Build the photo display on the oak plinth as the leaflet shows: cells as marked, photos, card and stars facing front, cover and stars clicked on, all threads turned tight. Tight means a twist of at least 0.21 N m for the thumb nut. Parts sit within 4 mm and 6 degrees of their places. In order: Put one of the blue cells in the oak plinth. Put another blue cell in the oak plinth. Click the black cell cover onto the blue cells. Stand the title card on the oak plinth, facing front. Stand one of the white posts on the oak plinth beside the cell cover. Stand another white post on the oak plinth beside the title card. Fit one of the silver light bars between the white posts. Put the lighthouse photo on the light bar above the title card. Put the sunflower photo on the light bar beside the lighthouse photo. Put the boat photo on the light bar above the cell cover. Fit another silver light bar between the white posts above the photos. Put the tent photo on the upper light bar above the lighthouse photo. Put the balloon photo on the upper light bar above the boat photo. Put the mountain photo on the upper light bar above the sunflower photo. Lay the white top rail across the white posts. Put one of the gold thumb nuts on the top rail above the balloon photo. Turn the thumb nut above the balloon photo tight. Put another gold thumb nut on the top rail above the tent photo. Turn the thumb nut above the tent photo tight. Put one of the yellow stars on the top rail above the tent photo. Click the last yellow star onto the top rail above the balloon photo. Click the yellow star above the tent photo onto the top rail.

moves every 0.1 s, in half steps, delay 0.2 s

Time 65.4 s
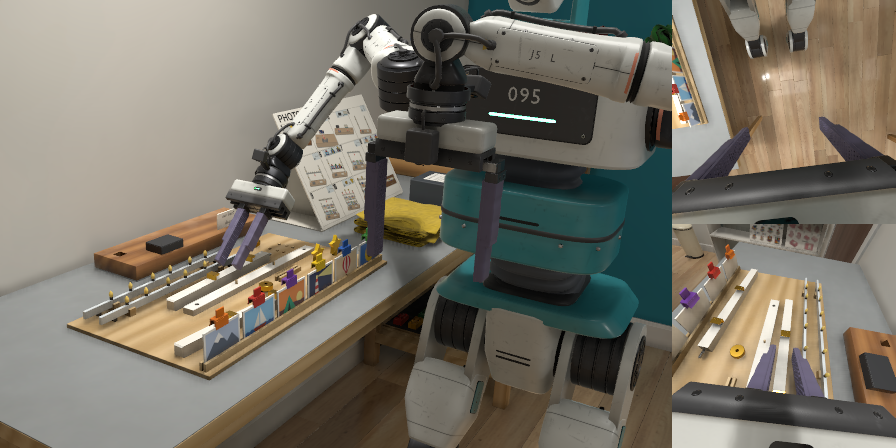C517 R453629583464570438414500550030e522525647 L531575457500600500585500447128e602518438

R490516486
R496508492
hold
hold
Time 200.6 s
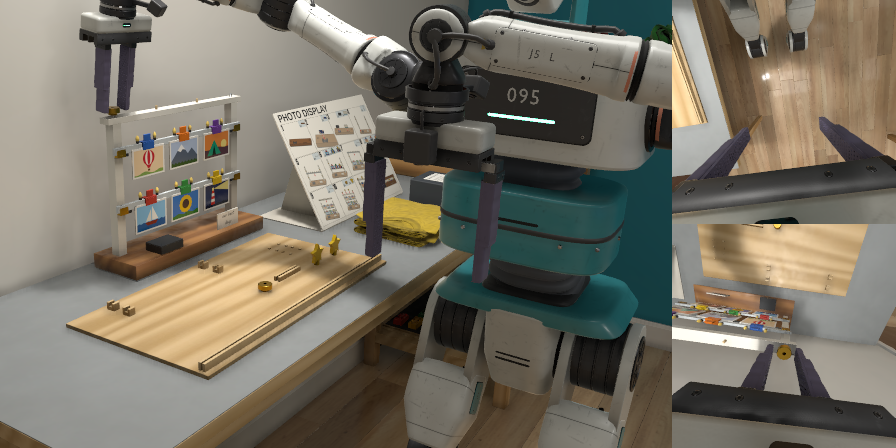C517 R399555599487599507448500415040e477506616 L530575456500600500585500447128e602518437

R499484502495470487500
R500492500496472488500
R500498500497476491500
R500504500497484493500
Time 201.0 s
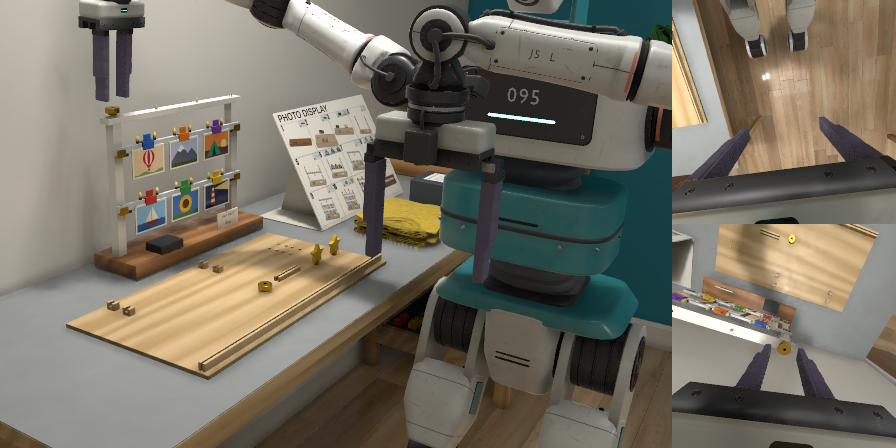C517 R399550599495600502467500406048e473505610 L530575456500600500585500447128e602518437

R499508502499492497500
hold
hold
hold
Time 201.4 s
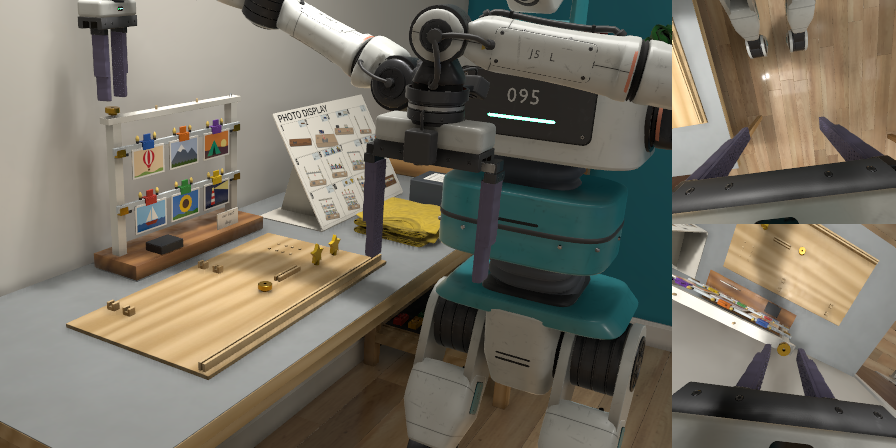C517 R399551599499600500477500403048e472505608 L530575456500600500585500447128e602518437

R498508499
R497518501
R497524501
R498522499
R500518500
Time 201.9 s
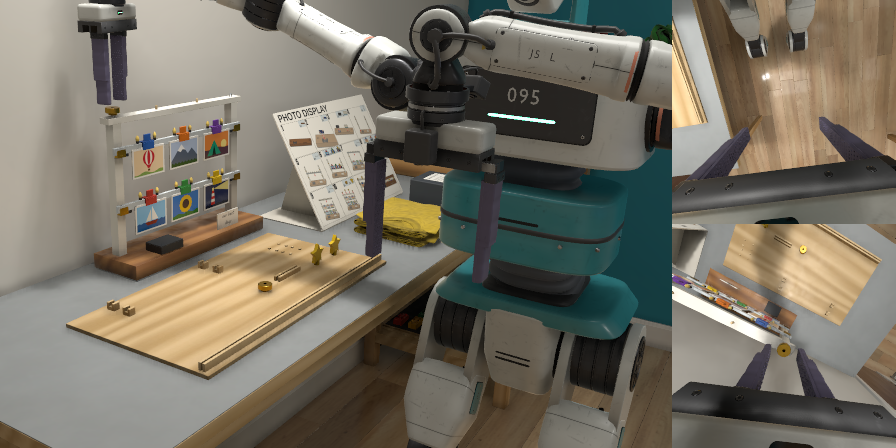C517 R399554599499600501477500403048e472507609 L530575456500600500585500447128e602518437

R500512500
R500508500
hold
hold
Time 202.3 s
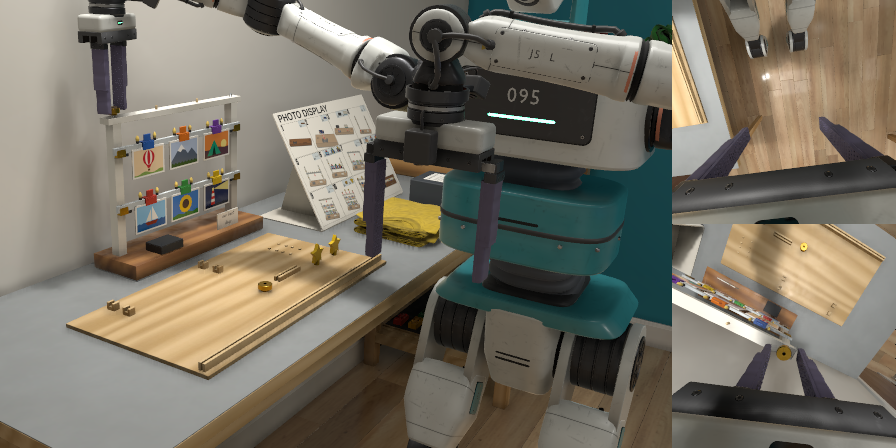C517 R399557599499600501477500403048e472508610 L530575456500600500585500447128e602518437

R500500500500500500460
R500500500500500500460
R500500500500500500460
hold
R500500500500500500460
R500500500500500500473
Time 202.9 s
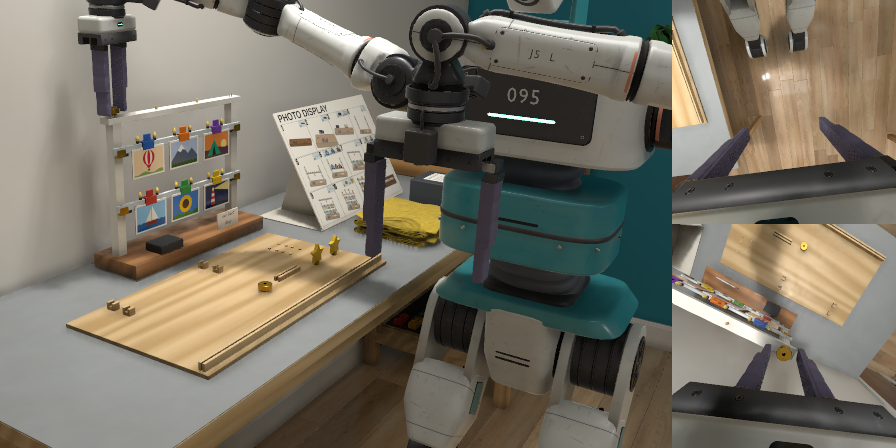C517 R399558599499600501477500403033e472509610 L530575456500600500585500447128e602518437

hold
hold
R500502500500508500500
R500502500500542500500
R500502500500578500500
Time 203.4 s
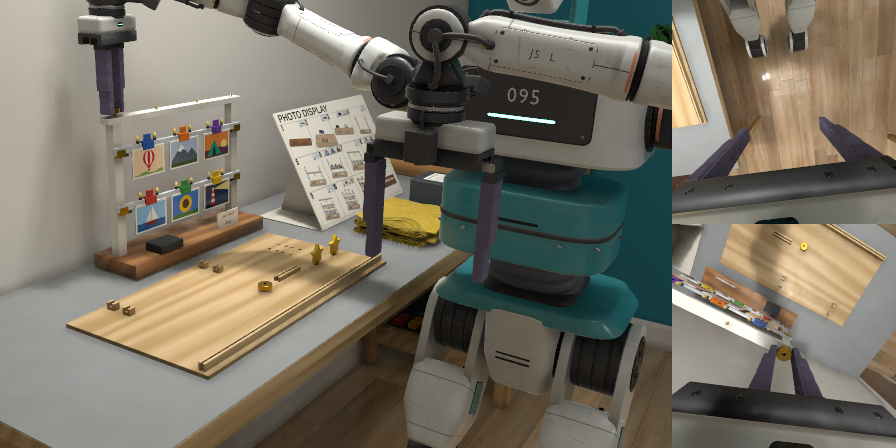C517 R399558599499600501476500403027e472509610 L530575456500600500585500447128e602518437

R500502500498594499500
R500502500497596501500
R500502500499596502500
R500502500500596500500
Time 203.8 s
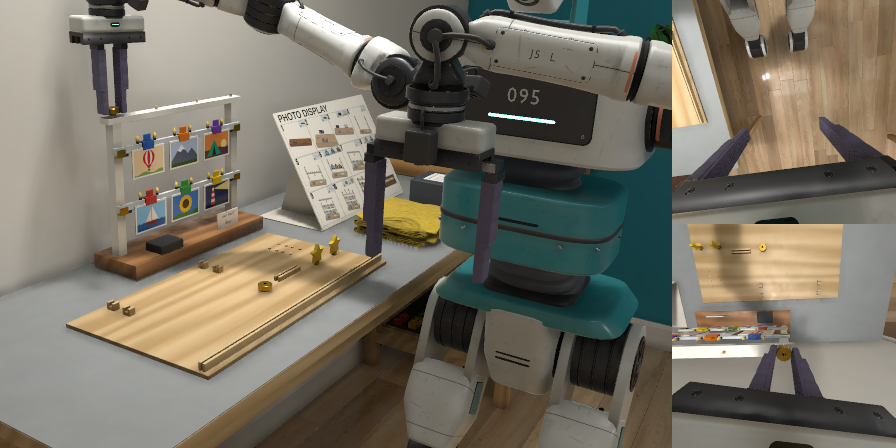C517 R399558599499600500421499439027e472507610 L530575456500600500585500447128e602518437

R500502500498596499500
R500502500498596499500e501500498
R500502500500598500500
R500502500500598500500
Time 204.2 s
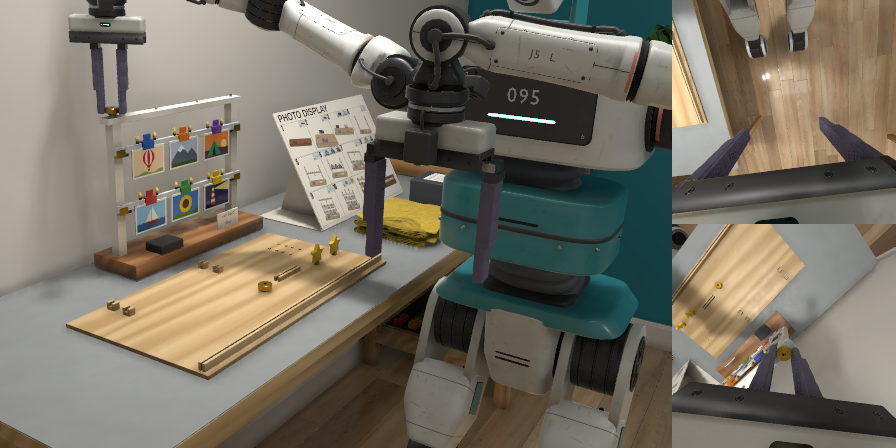C517 R399558599499600501400499508027e472506609 L530575456500600500585500447128e602518437

R500502500498596499500
R500502500497596501500
R500502500499598502500
R500502500500590500521
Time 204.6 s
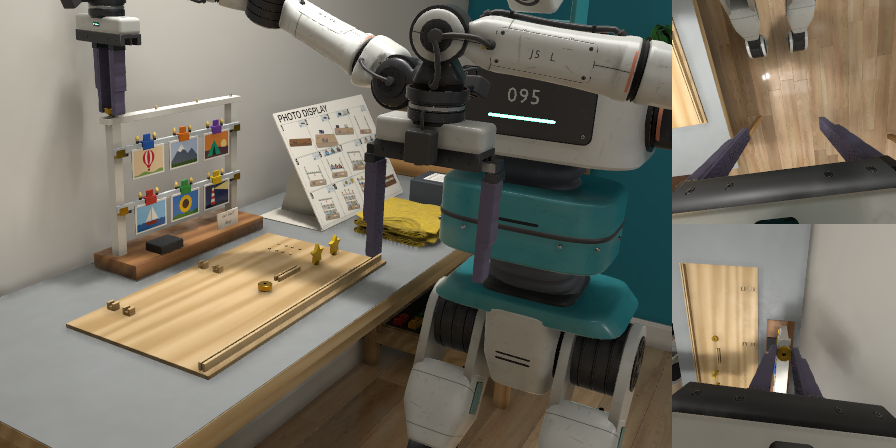C517 R399558599499600501426499567027e472505609 L530575456500600500585500447128e602518437

R500502500498556499500
hold
R500502500500502500500
hold
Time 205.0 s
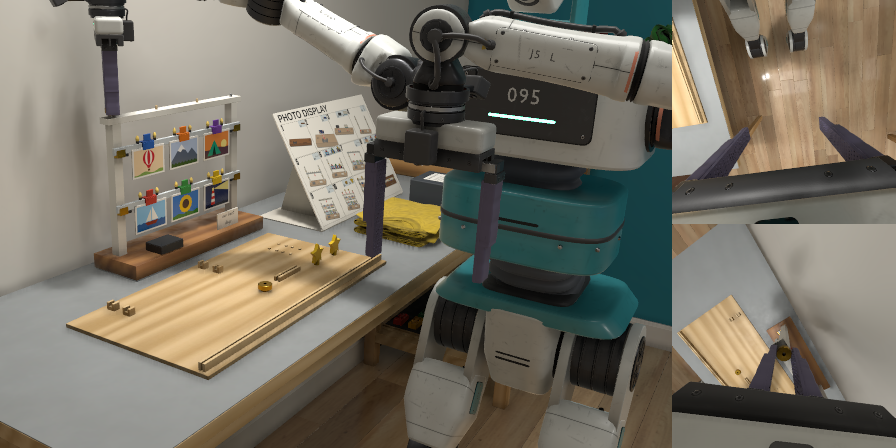C517 R399558599499600501470499595030e473503608 L530575456500600500585500447128e602518437

hold
R500498500500492500500
R500498500500458500500
R500500500500422500500
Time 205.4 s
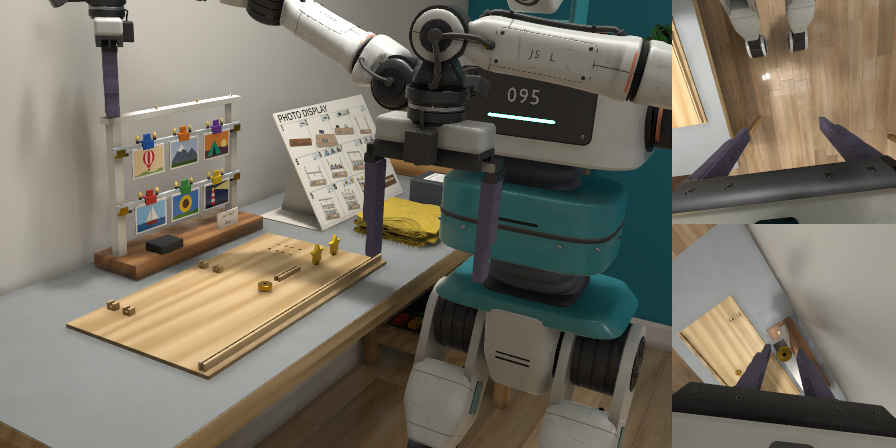C517 R399558599499600501469499595048e473503608 L530575456500600500585500447128e602518437

R500500500500406500500
R500500500501404498500
R500500500501404498500
R500500500500404500500
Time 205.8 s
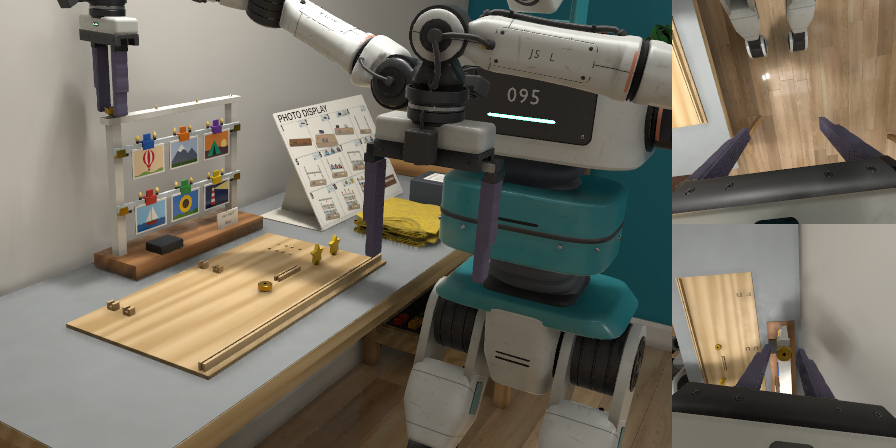C517 R399558599499600500417499555048e473505609 L530575456500600500585500447128e602518437

R500500500502404501500
R500500500503404499500
R500502500501402498500
R500502500501402498500
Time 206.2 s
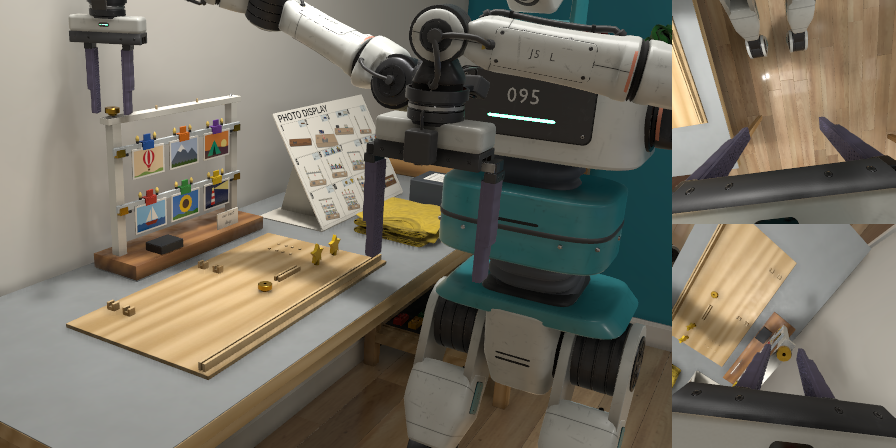C517 R399558599499600501401499485048e472506610 L530575456500600500585500447128e602518437

R500500500501404498500
R500498500500404500500
R500500500500404500500
R502502501503410499500
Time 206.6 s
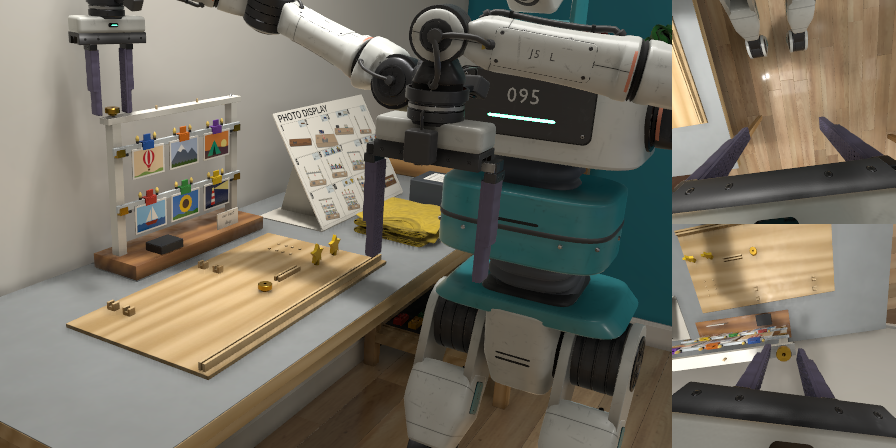C517 R399558599499600500431500428048e472507610 L530575456500600500585500447128e602518437

R500500500503444499500
hold
R500500500500498500500
hold
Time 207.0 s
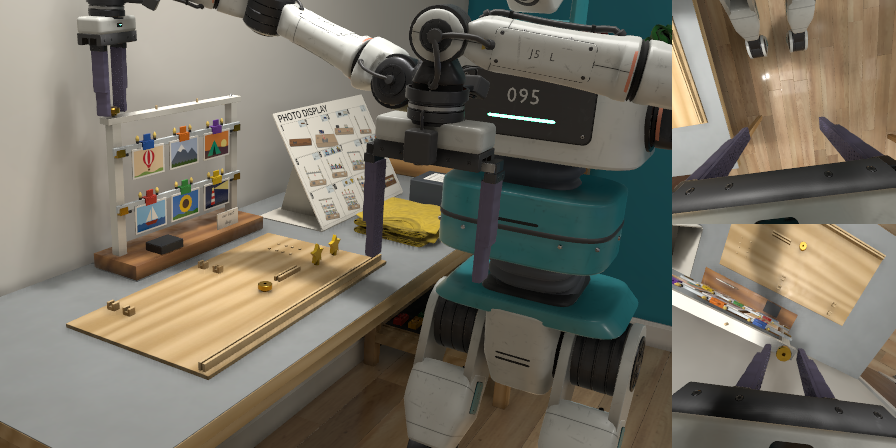C517 R399558599499600501477501403048e471508610 L530575456500600500585500447128e602518437

hold
R502500501
R501498503500500500460
R501498503500500500460
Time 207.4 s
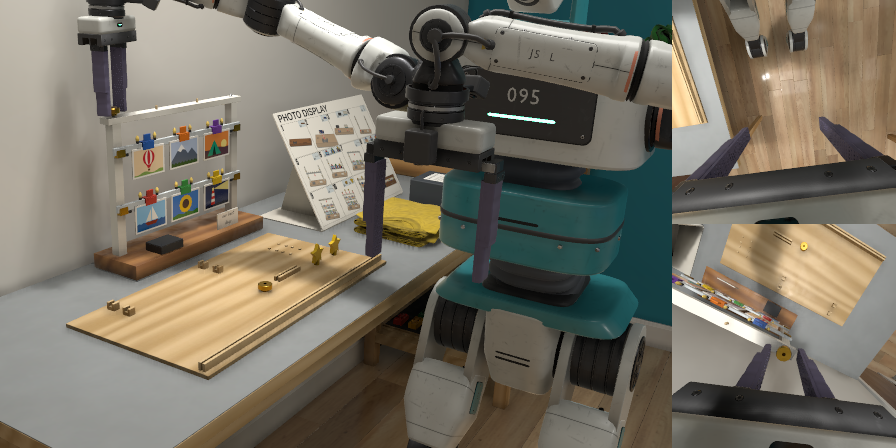C517 R399558599499600501477500403048e472508610 L530575456500600500585500447128e602518437

R500500500500500500460
hold
R500500500500500500466
hold
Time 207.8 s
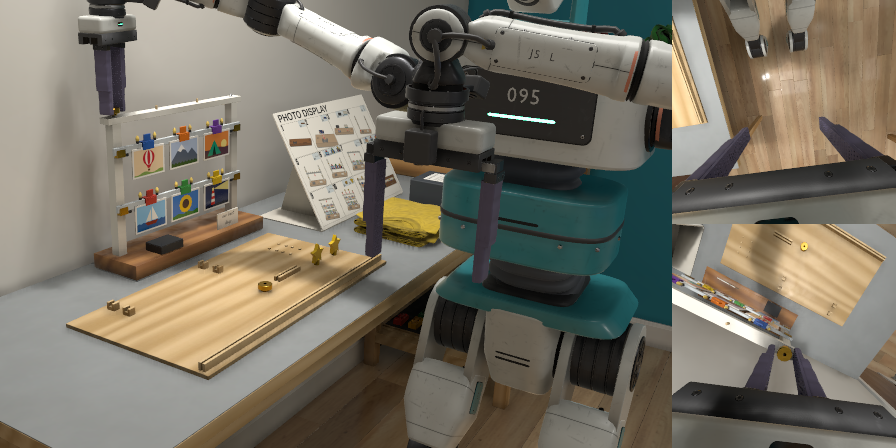C517 R399557599499600501477500403027e472508610 L530575456500600500585500447128e602518437

hold
R500502500
R500504500500508500500
R500504500500542500500
R500504500500578500500
R500504500498594499500
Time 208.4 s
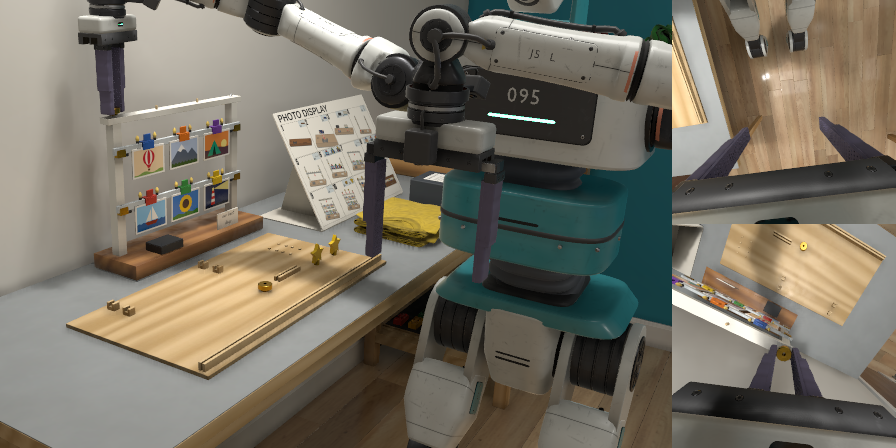C517 R399557599499600501474500403027e472508610 L530575456500600500585500447128e602518437

R500504500498596499500e503502499
R500504500500598500500
R500504500500598500500
R500504500500598500500
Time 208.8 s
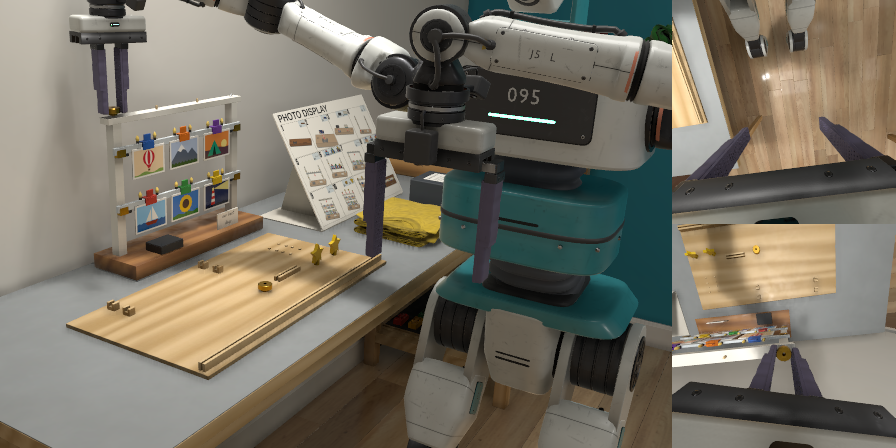C517 R399558599499600500416499446027e472507610 L530575456500600500585500447128e602518437

R499504502500598500500
R499502502497598501500
R500502500497598501500
R500502500500598500500
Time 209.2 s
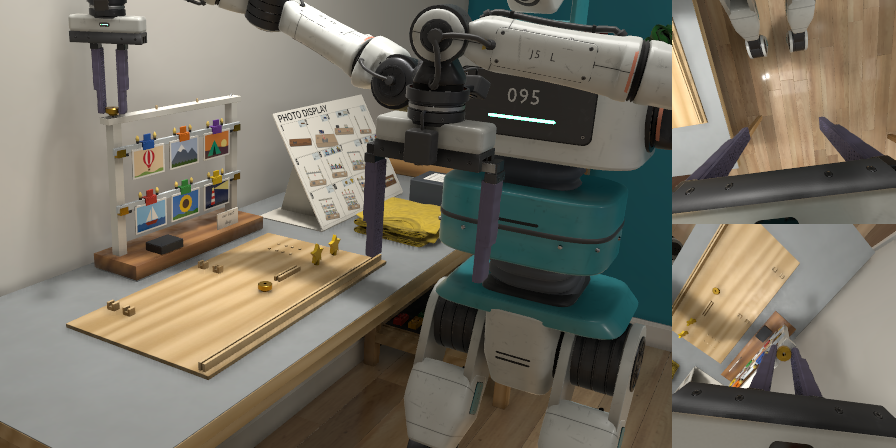C517 R399558599499600501401499517027e472506609 L530575456500600500585500447128e602518437

R500502500500598500500
R500502500499598502500
R500502500499590502521
R500502500500554500500
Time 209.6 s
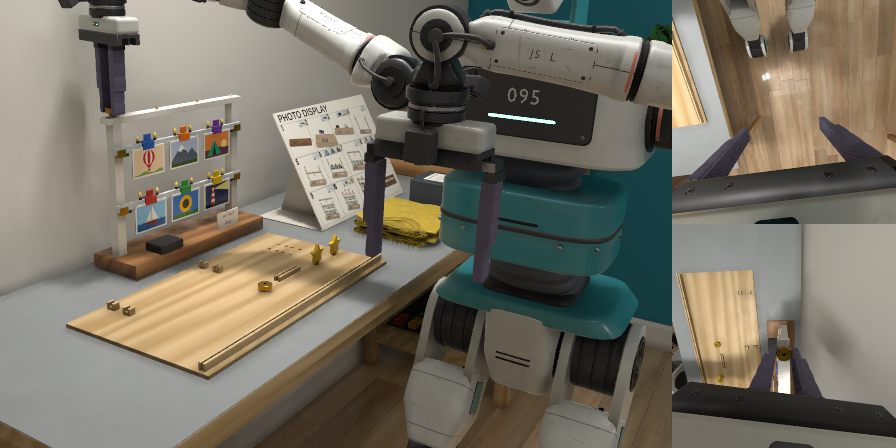C517 R399558599499600501440499580027e473504609 L530575456500600500585500447128e602518437

R498502499500518500500
hold
R500500500500494500500
R500500500500458500500
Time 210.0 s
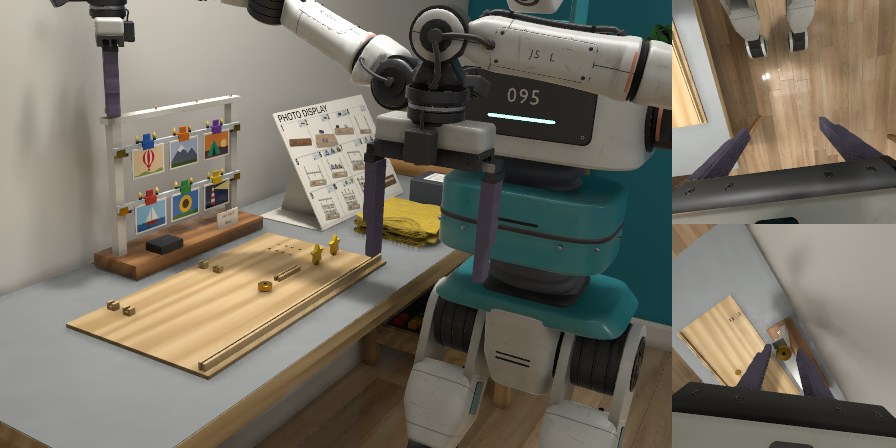C517 R399558599499600501470499595047e473503608 L530575456500600500585500447128e602518437

R500500500500422500500
R500500500501406498500
R499500502503404499500
R500500500501402498500
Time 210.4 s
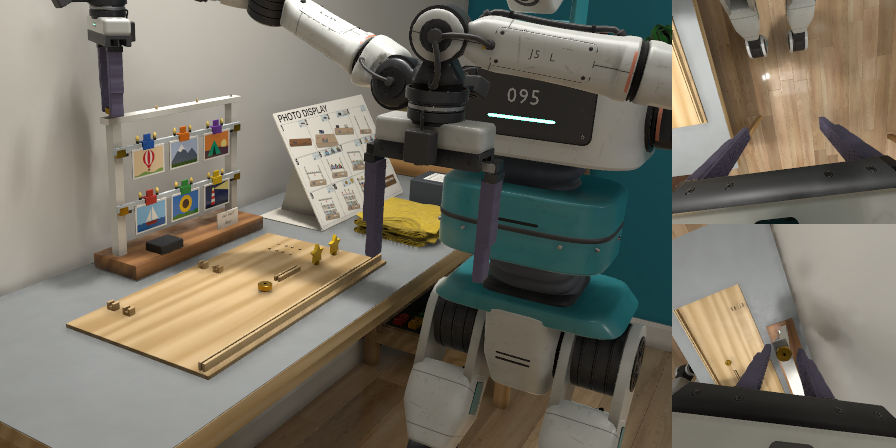C517 R399558599499600500435499576048e473504609 L530575456500600500585500447128e602518437

R500500500501402498500
R500500500500404500500
R500500500500404500500
R502500501501404498500
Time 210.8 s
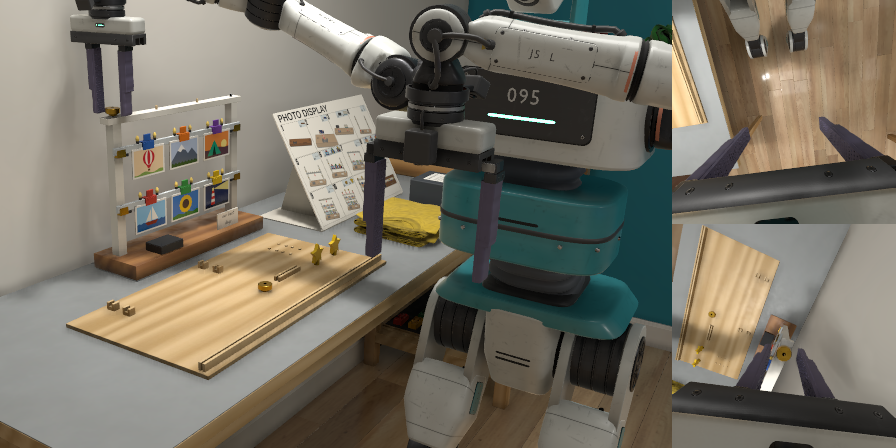C517 R399558599499600501401499512048e472506609 L530575456500600500585500447128e602518437

R500500500501404498500
R500500500500404500500
R500500500502402501500
R500500500503402499500
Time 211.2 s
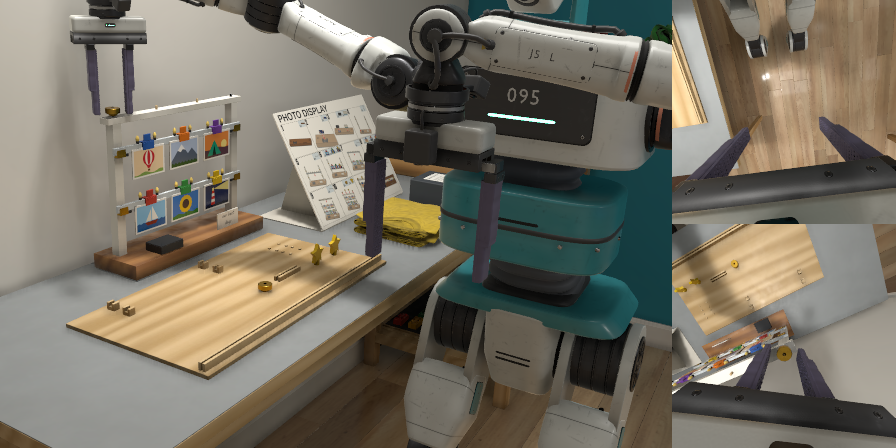C517 R399558599499600500414500450048e472507610 L530575456500600500585500447128e602518437

R500500500503410499500
R500502500500446500500
R502502501500482500500
hold
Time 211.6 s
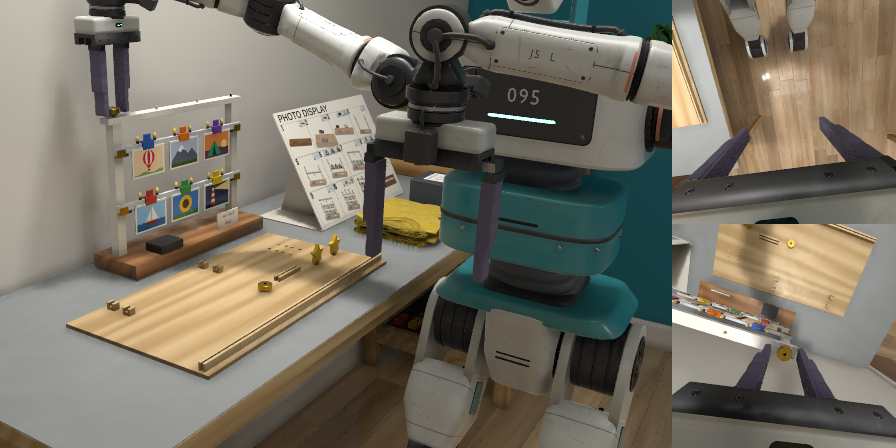C517 R399558599499600501473500404048e472509611 L530575456500600500585500447128e602518437

hold
R498496499
R498494499500500500460
R501496498500500500460
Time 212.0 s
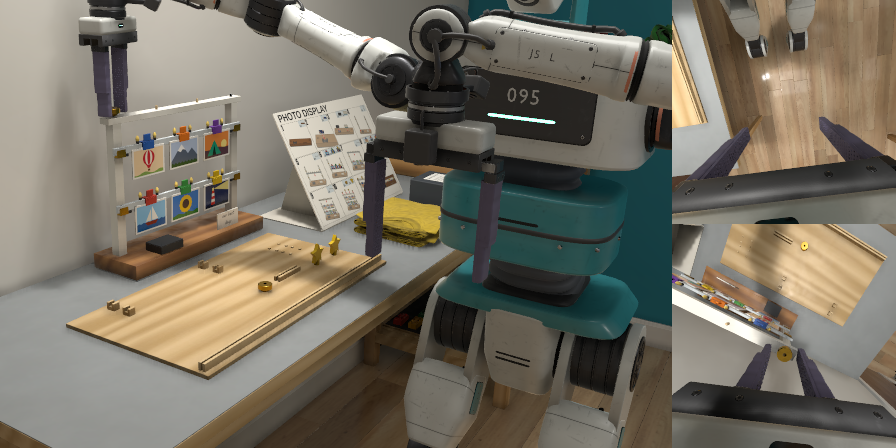C517 R399558599499600501477500403048e472508610 L530575456500600500585500447128e602518437

R500500500500500500460
R500500500
R500500500500500500467
hold
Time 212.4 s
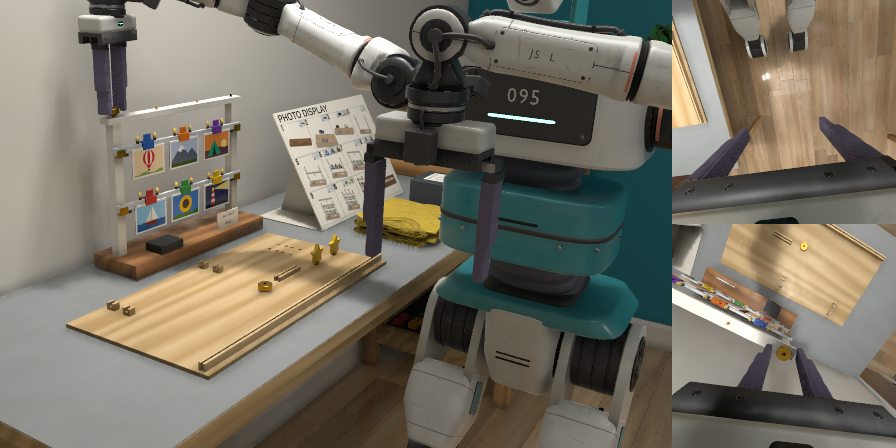C517 R399557599499600501477500403027e472508610 L530575456500600500585500447128e602518437

hold
R500502500
R500504500498508499500
R500504500498542499500
R500504500500578500500e500500500
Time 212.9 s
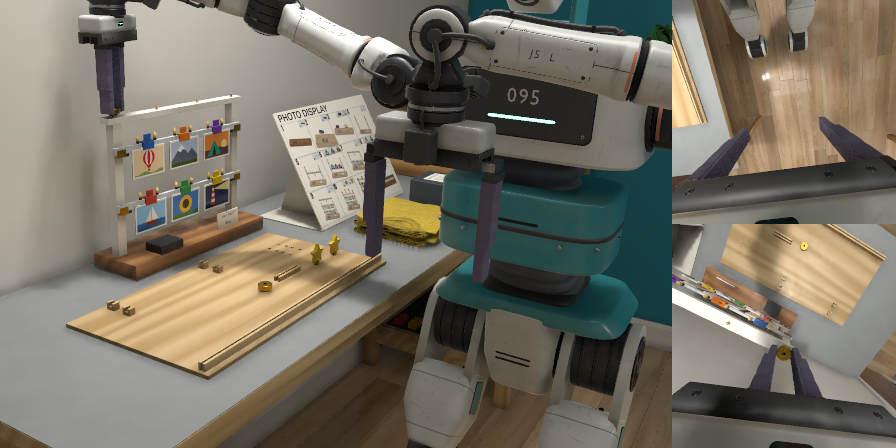C517 R399557599499600501476500403027e472508610 L530575456500600500585500447128e602518437

R500504500500594500500
R500504500498596499500
R500504500498598499500
R500504500500598500500
